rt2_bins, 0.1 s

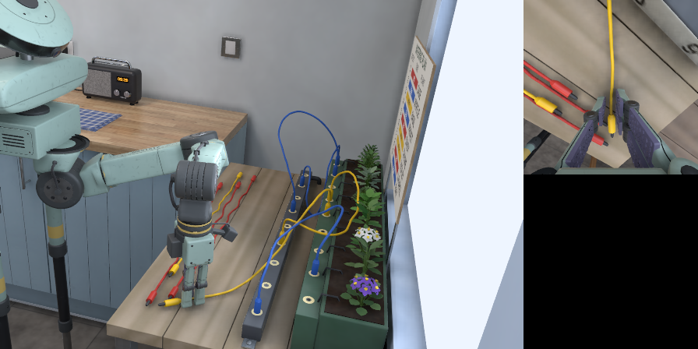R 645 -280 18, 0 0 -100, 56 -83 0, 16. Base. Camera 849 -1046 628, -11 91 -40, 98 16 10

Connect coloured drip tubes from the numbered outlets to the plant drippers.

0 128 128 128 128 128 128 207 128 128 128
